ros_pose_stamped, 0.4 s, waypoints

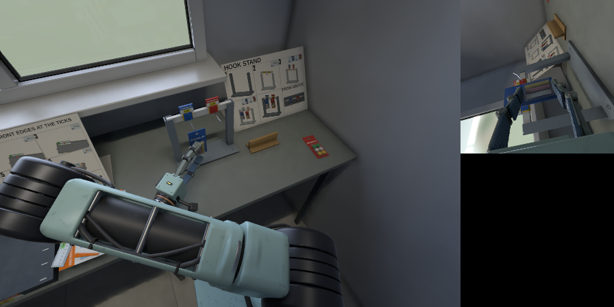R 480 100 154, 77 -64 5, 8 1 -100, 68. Base. Camera -6 115 733, 61 -17 -77, -26 -96 0
pose: {position: {x: 0.4801, y: 0.1004, z: 0.1536}, orientation: {x: -0.272, y: 0.632, z: -0.648, w: 0.328}}
gripper: {position: 0.0678}
base: {forward: 0.0000, left: 0.0000, turn_left: 0.000}

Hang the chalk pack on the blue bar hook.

pose: {position: {x: 0.4977, y: 0.1049, z: 0.1526}, orientation: {x: -0.274, y: 0.634, z: -0.646, w: 0.325}}
gripper: {position: 0.0654}
base: {forward: -0.0001, left: -0.0001, turn_left: 0.000}
